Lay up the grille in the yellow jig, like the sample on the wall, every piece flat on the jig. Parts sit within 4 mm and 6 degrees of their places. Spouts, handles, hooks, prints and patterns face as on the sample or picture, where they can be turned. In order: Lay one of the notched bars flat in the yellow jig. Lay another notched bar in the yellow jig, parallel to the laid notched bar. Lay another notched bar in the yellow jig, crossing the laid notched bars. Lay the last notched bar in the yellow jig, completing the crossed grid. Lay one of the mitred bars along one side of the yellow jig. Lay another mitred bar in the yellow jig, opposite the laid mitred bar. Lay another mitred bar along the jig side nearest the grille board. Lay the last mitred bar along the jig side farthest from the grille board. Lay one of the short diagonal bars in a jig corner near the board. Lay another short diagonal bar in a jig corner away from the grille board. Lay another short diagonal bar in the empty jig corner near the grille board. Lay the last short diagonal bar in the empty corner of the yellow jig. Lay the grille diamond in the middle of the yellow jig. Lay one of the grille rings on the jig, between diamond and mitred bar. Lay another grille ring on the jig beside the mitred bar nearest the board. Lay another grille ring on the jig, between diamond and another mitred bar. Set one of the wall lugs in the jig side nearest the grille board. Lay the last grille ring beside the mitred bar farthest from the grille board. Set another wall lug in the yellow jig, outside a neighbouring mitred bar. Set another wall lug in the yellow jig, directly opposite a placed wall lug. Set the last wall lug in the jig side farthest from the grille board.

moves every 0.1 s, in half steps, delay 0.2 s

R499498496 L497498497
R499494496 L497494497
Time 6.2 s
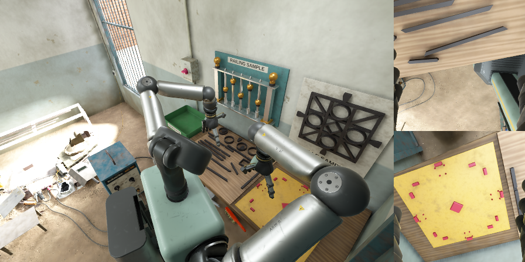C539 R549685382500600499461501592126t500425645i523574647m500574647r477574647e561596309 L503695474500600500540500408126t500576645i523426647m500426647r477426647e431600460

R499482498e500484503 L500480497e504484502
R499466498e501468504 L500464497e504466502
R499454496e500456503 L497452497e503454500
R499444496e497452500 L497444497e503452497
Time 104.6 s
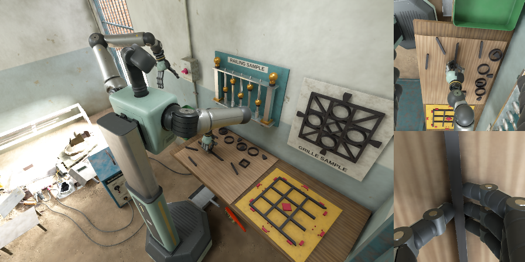C539 R497760512501600500422501438007t500487644i523511646m500511646r477512646e543655465 L438645569518598494574491567126t500576645i523426647m500426647r477426647e352567549

R501470498r500493498
R503464495500502500500
R515460479500506500500
R534462457500512500500
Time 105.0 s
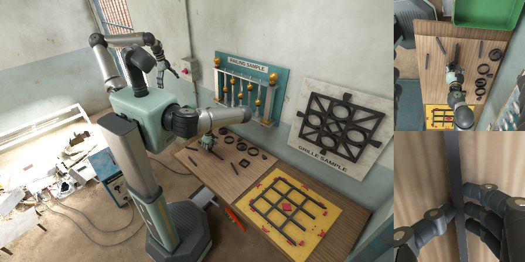C539 R497758511501600500422500438007t500487644i523511646m500512646r477512646e544653465 L438645569518598494574491567126t500576645i523426647m500426647r477426647e351567549

R555470431500520500500
R571480412500528500500e551474402
R579488403500530500500
R582492398500530500500
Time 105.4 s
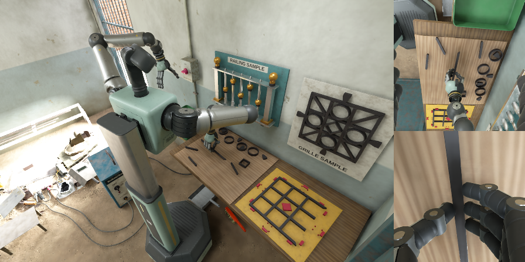C539 R504750503501600499416501445007t500487644i523511646m500512646r477512647e551649455 L438645569518598493574491567126t500576645i523426647m500426647r477426647e351567549

R581496400500532500500
R581498400500532500500
R580498401500530500500
R581498400500530500500
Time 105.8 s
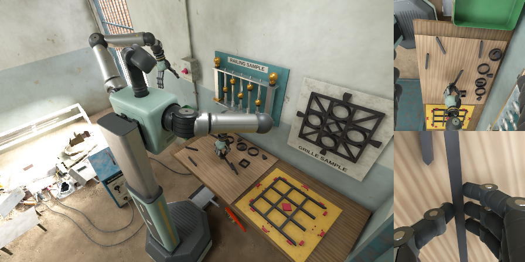C539 R522749482501600499406501466007t500487644i523511646m500512646r477512647e559645428 L438644569518598494574491567126t500576645i523426647m500426647r477426647e351567549

R580498401500532500500e486470383
R580498401500532500500e479466390
R582496402500530500500
R581496400498530499500
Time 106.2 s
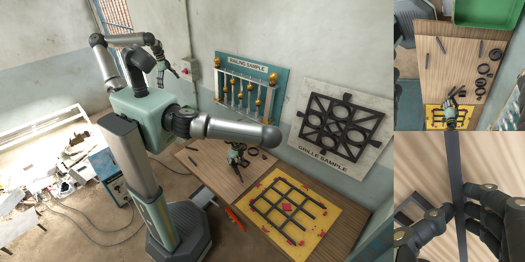C539 R539749460500600499401500489007t500487644i523511646m500512646r477512647e558639400 L438644569518598494574491567126t500576645i523426647m500426647r477426647e351567549

R582498398498532499500
R580498401501532498500
R583496401501530498500
R580496401498530499500
